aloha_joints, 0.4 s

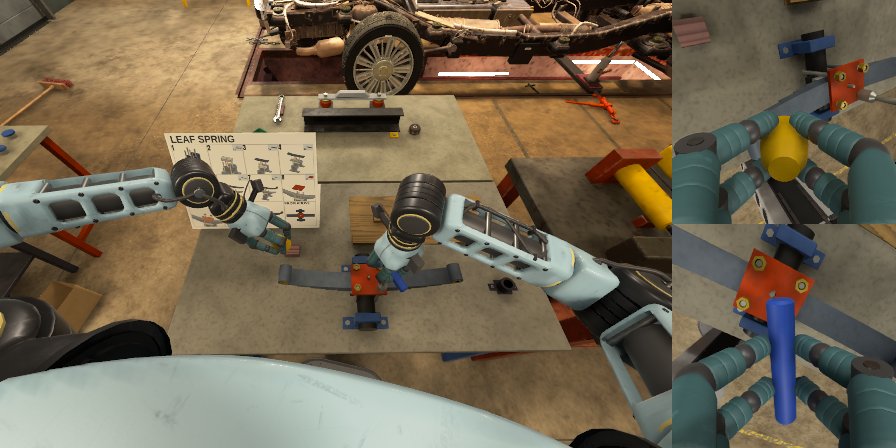R joints 54 30 -72 119 62 -103 132, 352 -56 272, 0 -1 -100, 63 -78 1, 12, tips 18 -15 131, 19 13 131, -19 14 131, -19 -14 130. L joints 68 80 -90 128 -88 52 -50, 365 194 268, 6 -47 -88, -2 -88 47, 7, tips 18 11 130, 19 -12 129, -19 -11 130, -19 11 129. Torso joints 892. Base. Head 12 57. Camera 122 15 775, 53 11 -84, 20 -98 0
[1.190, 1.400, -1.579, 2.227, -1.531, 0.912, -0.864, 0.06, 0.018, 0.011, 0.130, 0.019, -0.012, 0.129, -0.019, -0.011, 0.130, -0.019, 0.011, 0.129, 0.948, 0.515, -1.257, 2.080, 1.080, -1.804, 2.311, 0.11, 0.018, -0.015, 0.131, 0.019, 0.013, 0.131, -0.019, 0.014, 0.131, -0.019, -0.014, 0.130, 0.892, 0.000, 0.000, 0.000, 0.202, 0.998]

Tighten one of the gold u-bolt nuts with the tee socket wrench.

[1.190, 1.400, -1.579, 2.228, -1.531, 0.912, -0.864, 0.00, 0.016, -0.012, 0.118, 0.022, 0.024, 0.103, -0.016, 0.025, 0.104, -0.016, -0.025, 0.102, 0.901, 0.502, -1.204, 2.091, 1.050, -1.851, 2.736, 0.00, 0.019, 0.009, 0.119, 0.020, -0.026, 0.102, -0.018, -0.026, 0.101, -0.018, 0.025, 0.100, 0.893, 0.000, 0.000, 0.000, 0.199, 0.998]
